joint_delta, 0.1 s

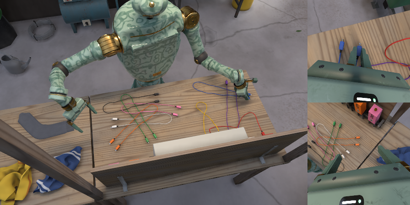R joints -28 60 60 117 130 -113 7, 341 -491 263, 42 30 -86, 58 -82 0, 110. L joints 20 14 13 97 24 -98 61, 514 468 53, 42 39 -82, 70 -71 2, 13. Torso joints 346. Base. Camera 934 -389 1320, -45 21 -87, 44 90 -1

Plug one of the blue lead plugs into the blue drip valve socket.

L533483518585575368475487 B500500500
